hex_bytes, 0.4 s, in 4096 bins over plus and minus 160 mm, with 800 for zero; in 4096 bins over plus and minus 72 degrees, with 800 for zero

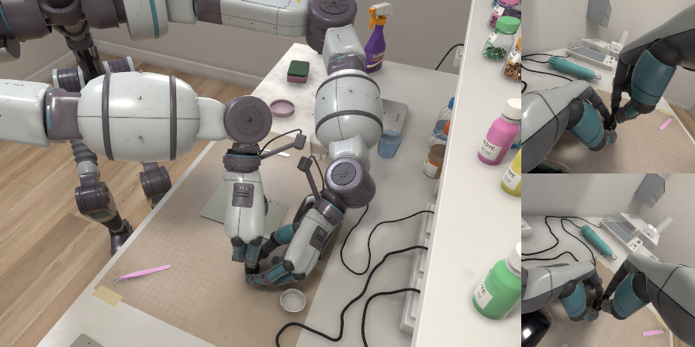R -21 625 433, -1 100 0, -10 0 -99, 0, tips 21 45 153, 24 72 154, 9 56 79. L -12 678 433, -76 65 2, 2 -1 100, 11, tips 23 -35 153, 25 -78 155, 9 -56 79. Camera 700, 0 69 72, 100 0 0

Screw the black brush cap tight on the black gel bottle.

80F7F08057F680B9ADFFF8008008008008008008008008007FE8027FE800800800FFF800800800800800800800800800
